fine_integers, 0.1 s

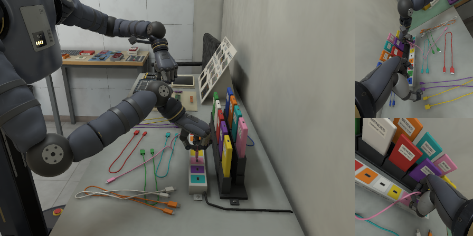R 577 -75 810, 7 -5 -100, 100 -1 7, 0, tips 17 37 107, 19 52 109, 6 45 62, -10 43 55, -22 42 50. L 444 214 914, 0 0 -100, -42 91 0, 44, tips 15 -6 120, 15 -87 121, 7 -44 74, -10 -41 66, -22 -39 60. Base. Camera 536 -781 1265, -3 90 -44, 100 4 1
57653,-7489,81002,21755,21516,250,0,1700,3727,10684,1881,5244,10906,628,4499,6194,-983,4316,5527,-2195,4242,5027,44448,21427,91360,6803,-30639,-23,4445,1520,-619,11979,1523,-8742,12078,660,-4386,7415,-1003,-4050,6592,-2155,-3870,5987,0,0,0

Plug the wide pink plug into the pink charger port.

57705,-7514,80506,21745,21487,244,0,1912,5103,9908,2213,3969,10083,625,4507,6249,-992,4329,5493,-2123,4160,5107,44454,21425,91358,6804,-30638,-15,4443,1480,-621,12000,1526,-8759,12079,661,-4387,7427,-1006,-4054,6555,-2131,-3866,5991,3,0,-1
